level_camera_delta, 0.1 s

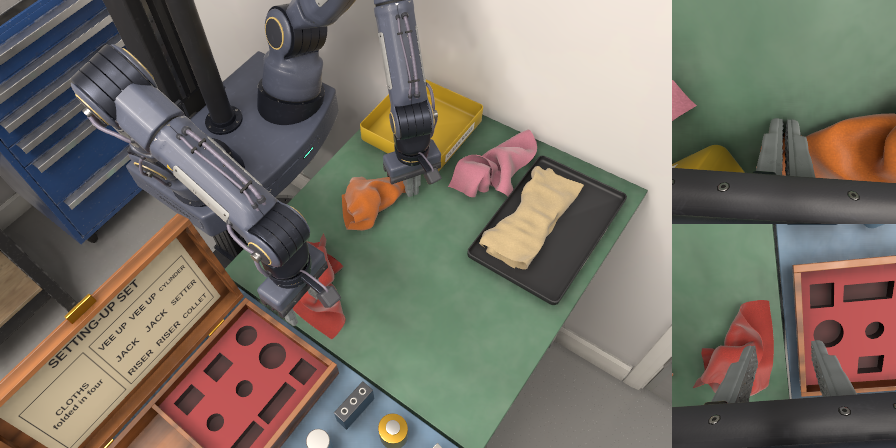R -153 918 451, 0 100 0, -62 0 -78, 50. L 55 1077 797, 0 100 0, -95 0 -32, 3. Camera 1091, -9 83 55, 99 10 0

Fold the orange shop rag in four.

R500500500 L500502500500500500497
